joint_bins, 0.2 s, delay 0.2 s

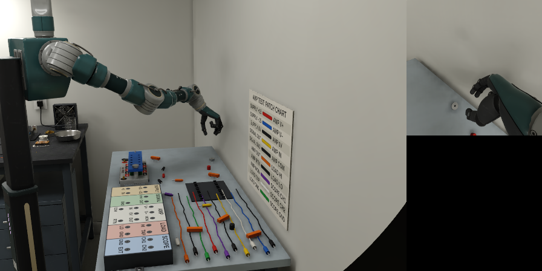R joints 59 10 -50 45 18 -65 54, 756 -116 146, -1 1 -100, 92 -38 -2, 34, tips 15 22 124, 23 71 126, 6 71 125, -10 40 66, -21 39 60. Torso joints 890. Base. Camera -447 -1554 627, 61 75 -26, 78 -63 -1

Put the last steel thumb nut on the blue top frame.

128 128 128 128 128 128 128 91 128 128 128 128 128 128 128 128 128 128 128 128 128 128 128 128 128 128 128
